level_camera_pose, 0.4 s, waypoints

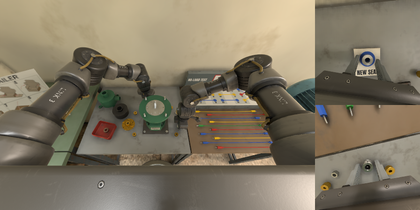R 145 653 287, 0 100 0, 0 0 -100, 42. L -72 637 507, 6 98 19, 94 0 -33, 46. Base. Head 0 55. Camera 668, 0 82 57, 100 0 0
R536663322500600500500500400042 L482659377506598519594500467046 B500500500 E500500

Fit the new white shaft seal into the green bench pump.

L482661377507598520595500467046
